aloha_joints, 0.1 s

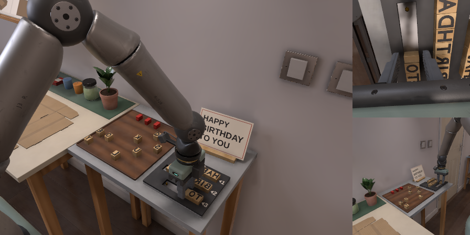R joints 12 35 -16 112 16 35 52, 474 -203 37, 0 0 -100, 100 0 0, 38. Torso joints 496. Base. Camera 15 -483 645, 68 48 -56, 58 -81 2
[0.210, 0.619, -0.281, 1.947, 0.282, 0.610, 0.899, 0.34, 0.496, 0.000, 0.000, 0.000]

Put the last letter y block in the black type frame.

[0.162, 0.573, -0.298, 1.967, 0.268, 0.636, 0.940, 0.34, 0.496, 0.000, 0.000, 0.000]
